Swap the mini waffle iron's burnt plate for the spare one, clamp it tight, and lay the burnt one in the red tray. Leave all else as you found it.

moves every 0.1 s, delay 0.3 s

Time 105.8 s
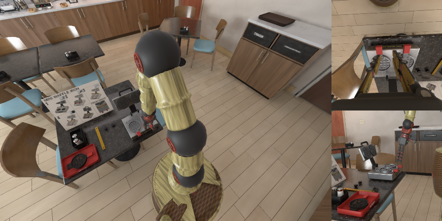C554 R464709366487597520417500444038e493544321

R492499499
R492500499500500500500
R492500498499500499500
R490499498
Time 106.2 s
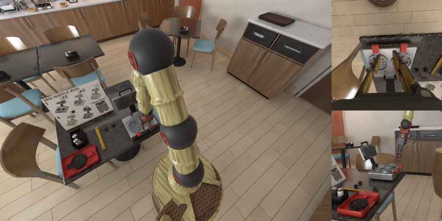C554 R460709366487597520417500445038e490543322

R488499498e491503502
R487499499499500500500e494505498
R487499495498500500500
R482493496
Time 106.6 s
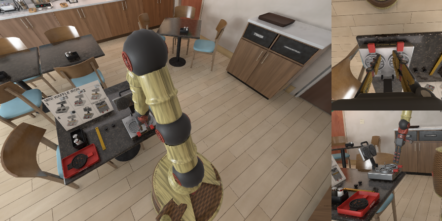C554 R456711366488597519417501445038e486545324

R482498495498500500500
R485500497
R488500498499500500500
R483500498499500499500
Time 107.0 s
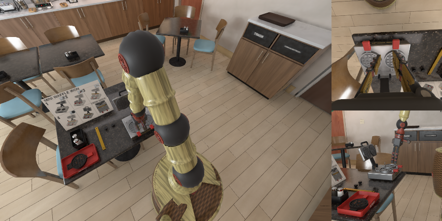C554 R451710365488598517417500445038e484545322

R464500496497500499500
R446501494496500498500
R439501494496500498500
R439501494496500498500
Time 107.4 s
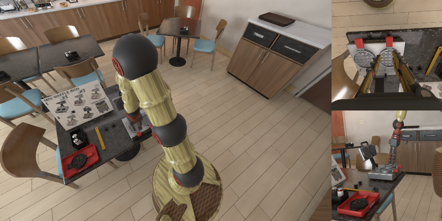C554 R440710364490598515417500445038e477547321

R440502493496500499500
R442505492496500499500
R443510492496500499500
R443513492497500500500
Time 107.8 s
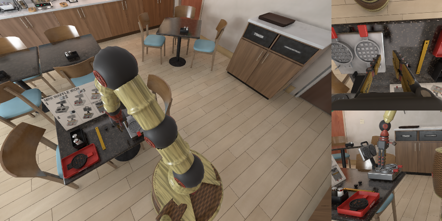C554 R414712362495599509416501445038e464555320

R445514492497500500500
R446514492497500500500
R446515492497500499500
R451516493497500499500
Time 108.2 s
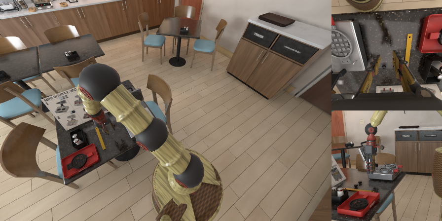C554 R389718358498600504416501445038e449568320

R463517495
R478516497499500501500
R491510499
R499504501
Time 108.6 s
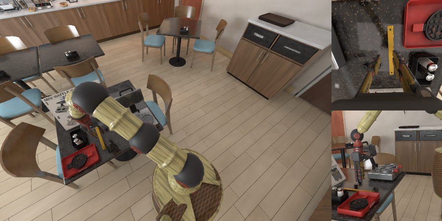C554 R368726355501600500416501445038e437584320

R502500501
hold
hold
hold
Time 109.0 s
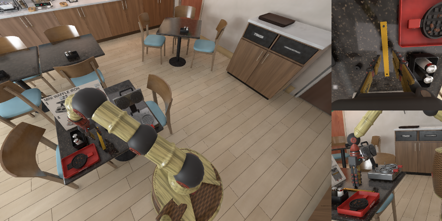C554 R365729355501600500416500445038e434588320

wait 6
R502498500
hold
hold
R501500501
R501504502
R502513503500499500500
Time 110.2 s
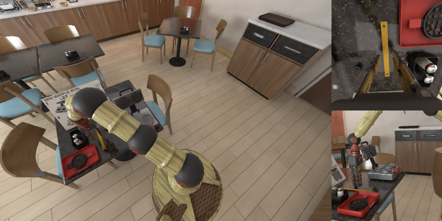C554 R365729355500600500416500445038e434587320

R502520504
R502521503
R501517502500499501474
R501509500
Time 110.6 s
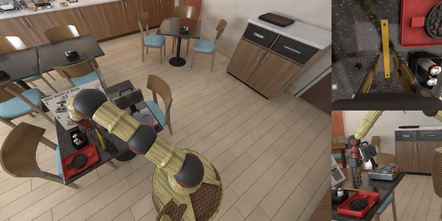C554 R365734356501600500417500444038e433590321

R502503499
hold
hold
hold
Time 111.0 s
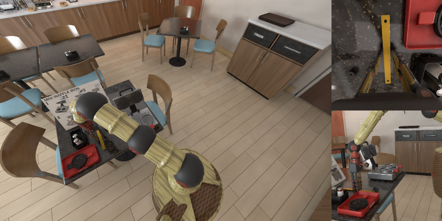C554 R365741357500600500417500444038e431595323

hold
hold
hold
R501495500
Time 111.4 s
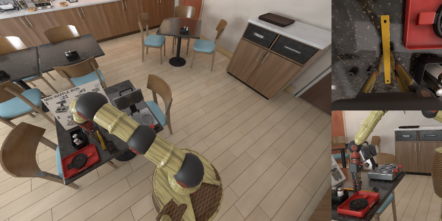C554 R365741357500600500417500444022e431595323

R501490500
R501477500
R502466500500501500500
R506462501500507500500
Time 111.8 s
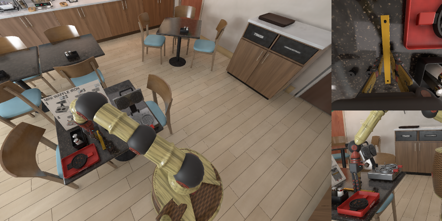C554 R366740357500600500417500444021e432595322

R511467503499514500500
R516473507499526500500
R523478511499537499500
R527481512500542499500
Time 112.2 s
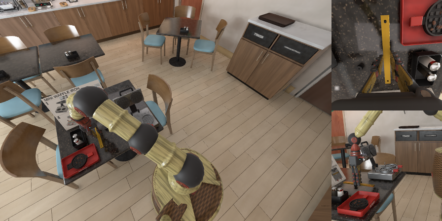C554 R367726357499600500412499453021e437584321

R528482511500543500500
R528482511500543500500
R530482512499541500500
R537486516499537499500
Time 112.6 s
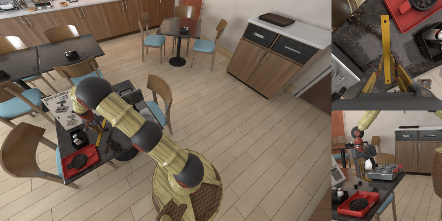C554 R378718362499600500401499512021e444575322

R543490519500533499500
R549492522500528500500
R553493525500524500500
R555496529500517499500
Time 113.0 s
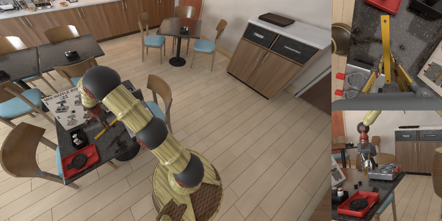C554 R393713369499600500424500565021e453568326

R553498531500509499500
R551498533
R550498532
R545499530
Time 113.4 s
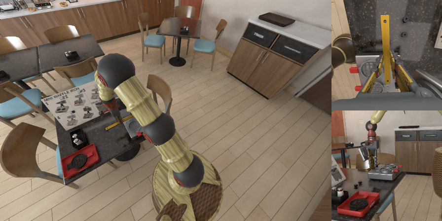C554 R415712381499600500444500583021e465562332

R539501525
R526504517501500499500
R514506509
R505505502
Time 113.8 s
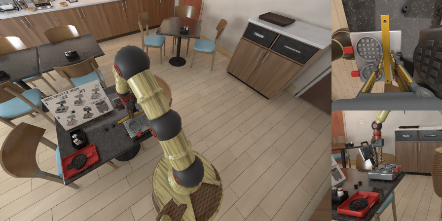C554 R435713393499600499444500583021e475562339

R501502500
hold
R501497499
hold
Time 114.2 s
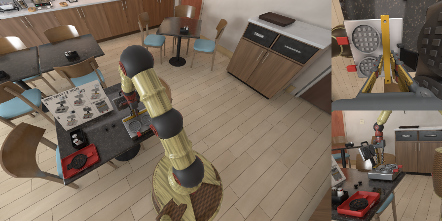C554 R438716396500600500444500583021e476563342

hold
hold
hold
hold
hold
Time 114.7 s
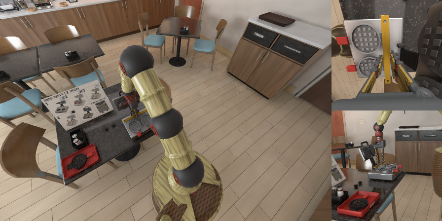C554 R438716396500600500444500583021e476563342

hold
R500498499
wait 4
R501498499
R502499500
R502500500
R502502500
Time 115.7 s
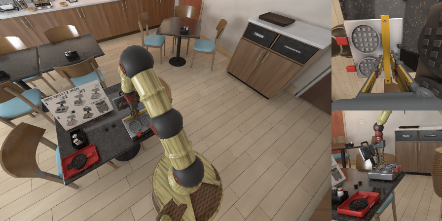C554 R438716395500600500444500583021e475563342

R501505500
R501507500
R500508499
R501508499
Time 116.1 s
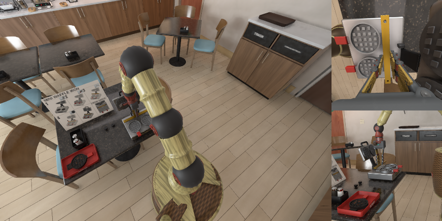C554 R439718396500600500444500583021e475565343

R501507499
R501505499
hold
R501506499
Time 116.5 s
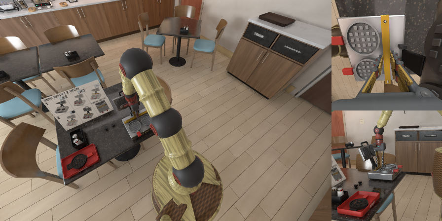C554 R439721396500600500444500583021e474567345

hold
hold
hold
hold
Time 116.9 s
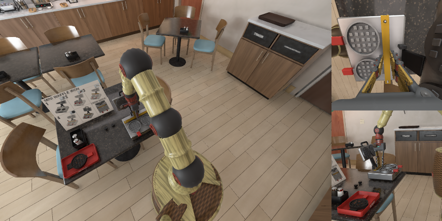C554 R438721397500600500444500583021e473567346

R501505499
R501503499
R501499499
R501495499
R501493499
R501492499
hold
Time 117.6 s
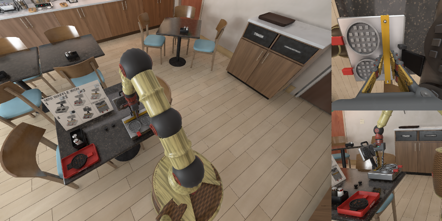C554 R438721396500600500444500583021e474567345

hold
R501497499
hold
hold
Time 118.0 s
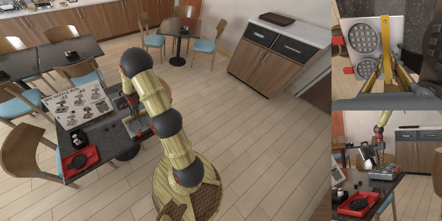C554 R439720396500600500444500583021e475566344

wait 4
R501499499
R501500499
R501501499
R501503499
R501504499
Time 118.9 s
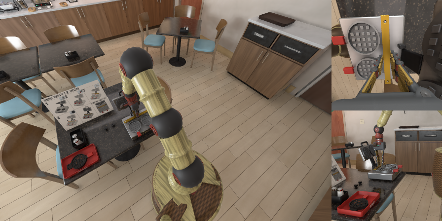C554 R439720396500600500444500583021e475566344

R501504499
R501503499
hold
hold
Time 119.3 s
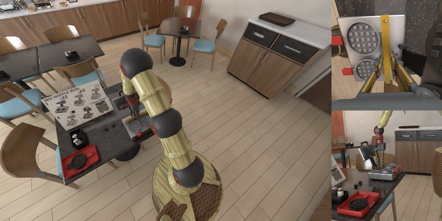C554 R439722396499600500444500583021e474567345

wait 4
R501499499
R501498499
R501494499
R501490499
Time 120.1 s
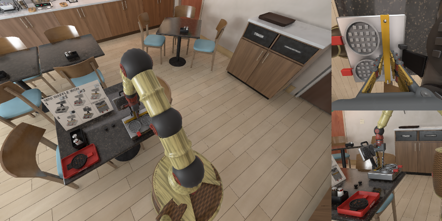C554 R439722396499600499444500583021e474567346

R500489499
R500492499
hold
hold
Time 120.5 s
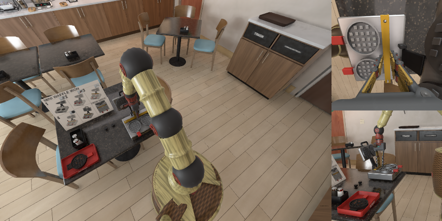C554 R439720396500600500444500583021e475566344

hold
hold
hold
hold
R501497499
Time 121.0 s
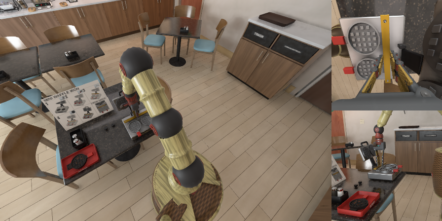C554 R439720396500600500444500583021e475566344

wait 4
R500498499501500499500
R500499499502500498500
R500502499
R500503499501500499500
R501504499
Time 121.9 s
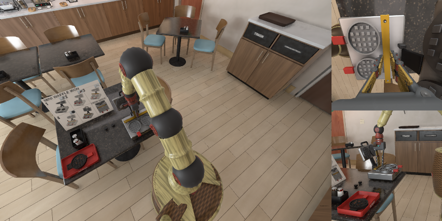C554 R439720396501600501444500583021e474566343

R501503499
R501502499
hold
hold
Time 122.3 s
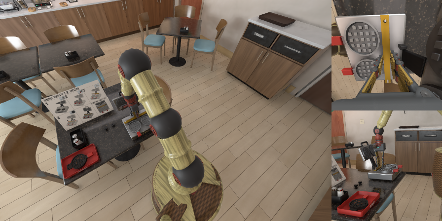C554 R439723396502600502444499583021e473567344

hold
hold
hold
hold
R501498499500500500510
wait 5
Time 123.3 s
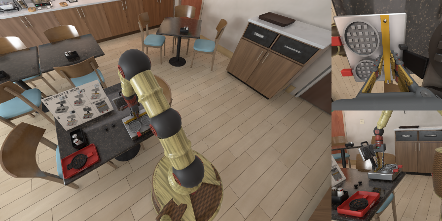C554 R439723396502600502444499583021e473568344

R500499500
hold
hold
hold
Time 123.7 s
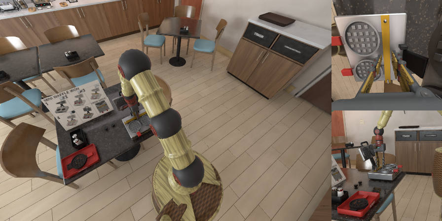C554 R439723396502600502444499583031e472568345

hold
R501498499
R501496499
R501493499
R500486499
R500476499500499500500
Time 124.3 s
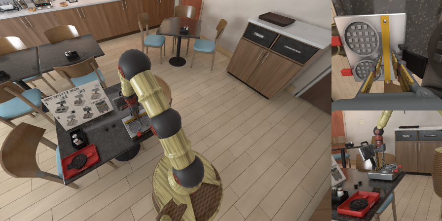C554 R439723396502600502444500583031e473567344

R495472496500493500508
R487476491500484500500
R475485486500472500500
R465494481499461500500
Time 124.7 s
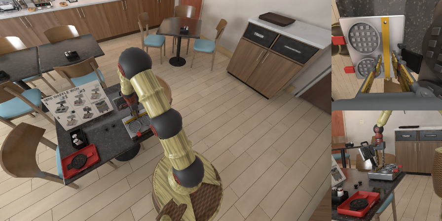C554 R438716396502600503443499582031e475562340

R459499478499454500500
R457500476499451500500
R458500476499451501500
R459500476498451501500
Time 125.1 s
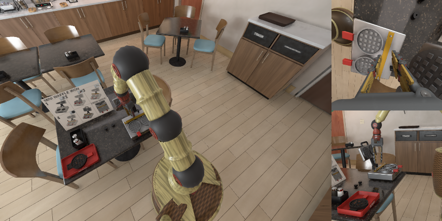C554 R426711389501600502411500546038e469562335

R458503482499454500500
R458509491499459500500
R459517504499466501500
R461524516500473501500
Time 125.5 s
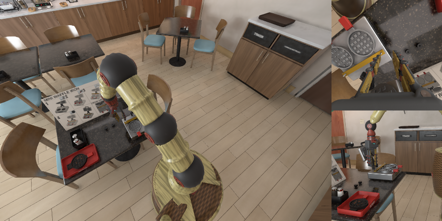C554 R407712380500600501404500473039e459566331

R468526519500480501500
R477525515500487501500
R487519509501493502500
R496510504501497502500
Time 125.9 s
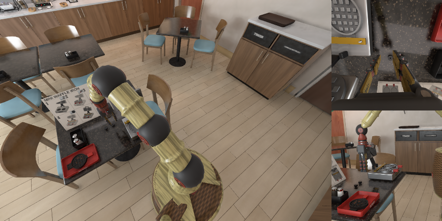C554 R389721383501600500427501431039e448581335

R501502501
R502499501
hold
hold
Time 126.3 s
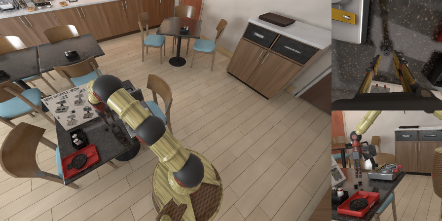C554 R384728386500600500435500424039e446587337

hold
hold
hold
hold
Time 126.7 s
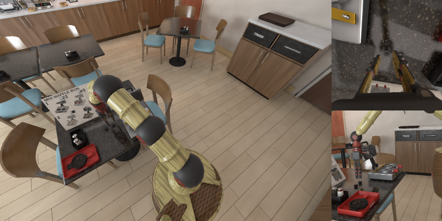C554 R384729386500600500434500425039e445588337

hold
hold
R502498500
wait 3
R501501500
R501505500
R501513500
R501520500
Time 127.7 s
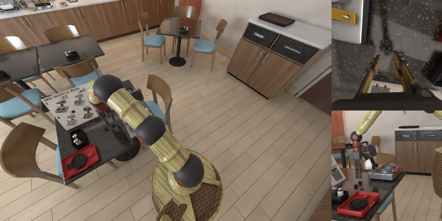C554 R384729386500600500434500425039e445588337

R502521500
R501516500500500500478
R502508499
R502502499
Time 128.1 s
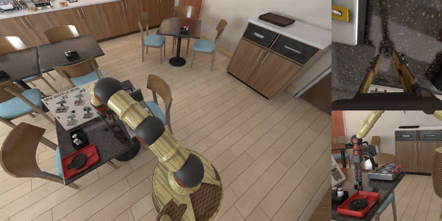C554 R384737386500600500434500425039e443593339

hold
R501499500
hold
hold
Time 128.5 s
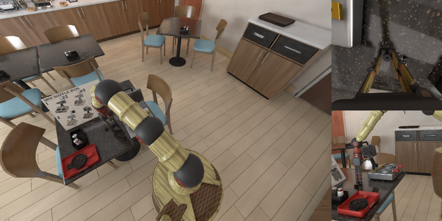C554 R384740386500600500434500425027e443595339

hold
hold
R501495500500500500490
R502490500
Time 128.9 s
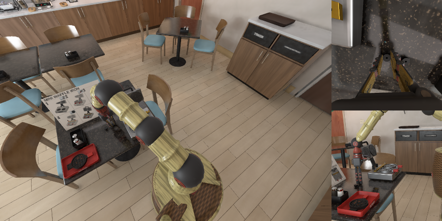C554 R384740386500600500434500425025e442595339

R503479499500498500500
R507469496500493500500
R517462490500480500500
R526461485500467500500
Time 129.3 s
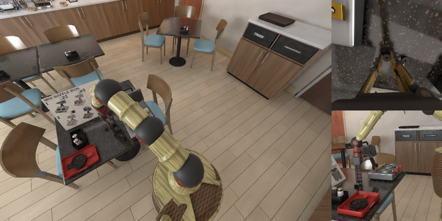C554 R385736386500600500435500424024e444592338

R532462482500459500500
R534465483500453499500
R530474488500451499500
R524484495500450499500
